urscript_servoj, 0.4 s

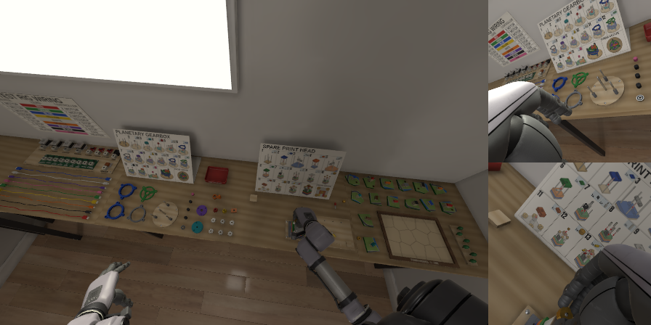R joints -32 8 108 -17 -46 42, 286 -352 105, -1 0 -100, 89 -46 -1, 10, tips 15 34 124, 22 59 126, 5 59 125, -11 40 63, -27 38 56. L joints -19 19 133 11 -76 14, 369 319 271, 0 0 -100, -100 0 0, 96, tips 15 12 123, 26 -105 124, 5 -106 125, -16 -106 122, -40 -102 103. Torso joints 762. Base. Head -28 58. Camera 221 -33 961, 47 -25 -85, -47 -88 0
servoj([-0.5515, 0.1360, 1.8866, -0.2995, -0.8088, 0.7282]) # right
rq_move(227) # right
set_thumb([0.015, 0.034, 0.124]) # right
set_index([0.022, 0.059, 0.126]) # right
set_middle([0.005, 0.059, 0.125]) # right
set_ring([-0.011, 0.040, 0.063]) # right
set_little([-0.027, 0.038, 0.056]) # right
servoj([-0.3323, 0.3362, 2.3282, 0.1907, -1.3279, 0.2357]) # left
rq_move(0) # left
set_thumb([0.015, 0.012, 0.123]) # left
set_index([0.026, -0.105, 0.124]) # left
set_middle([0.005, -0.106, 0.125]) # left
set_ring([-0.016, -0.106, 0.122]) # left
set_little([-0.040, -0.102, 0.103]) # left
set_torso([0.762])
set_base([0.000, 0.000, 0.0000])
set_head([-0.4879, 1.0125])

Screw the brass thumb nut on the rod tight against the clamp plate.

servoj([-0.3374, -0.0658, 1.7213, -0.7169, -1.3314, 1.5561]) # right
rq_move(255) # right
set_thumb([0.016, 0.047, 0.120]) # right
set_index([0.020, 0.052, 0.123]) # right
set_middle([0.005, 0.053, 0.123]) # right
set_ring([-0.011, 0.040, 0.059]) # right
set_little([-0.027, 0.039, 0.053]) # right
servoj([-0.3322, 0.3350, 2.3284, 0.1905, -1.3284, 0.2349]) # left
